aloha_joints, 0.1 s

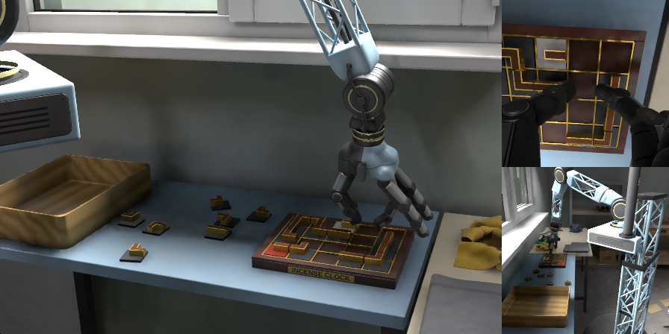R joints -6 62 -16 98 59 25 -3, 759 -26 76, 13 13 -98, 62 -79 -3, 23, tips 0 -24 176, 30 114 165, 0 22 178, -30 114 165. Torso joints 692. Camera -61 -992 624, 47 82 -33, 86 -51 -3
[-0.110, 1.081, -0.273, 1.705, 1.033, 0.441, -0.058, 0.15, 0.000, -0.024, 0.176, 0.030, 0.114, 0.165, 0.000, 0.022, 0.178, -0.030, 0.114, 0.165, 0.692]

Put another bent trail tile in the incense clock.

[-0.157, 1.034, -0.219, 1.805, 1.070, 0.351, -0.057, 0.25, 0.000, -0.032, 0.176, 0.030, 0.123, 0.157, 0.000, 0.029, 0.178, -0.030, 0.123, 0.158, 0.691]
